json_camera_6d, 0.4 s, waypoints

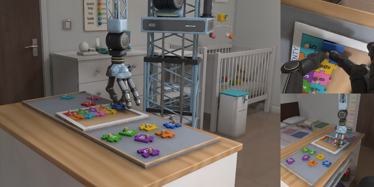R -105 30 1631, -1 97 24, 78 16 -61, 6, tips 0 -16 175, 30 98 175, 0 13 178, -30 95 176. Base. Camera 480, 1 -97 -24
{"arm": {"position": [-0.105, 0.030, 1.631], "rotation": [0.630, -0.179, 0.756, 0.777, 0.155, -0.610], "gripper": 0.006, "thumb": [0.000, -0.016, 0.175], "index": [0.030, 0.098, 0.175], "middle": [0.000, 0.013, 0.178], "ring": [-0.030, 0.095, 0.176]}, "base": [0.000, 0.000, 0.000]}

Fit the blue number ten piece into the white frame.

{"arm": {"position": [-0.105, 0.039, 1.634], "rotation": [0.636, -0.178, 0.751, 0.771, 0.157, -0.617], "gripper": 0.000, "thumb": [0.000, -0.010, 0.173], "index": [0.030, 0.098, 0.175], "middle": [0.000, 0.003, 0.173], "ring": [-0.030, 0.094, 0.176]}, "base": [0.000, 0.000, 0.000]}
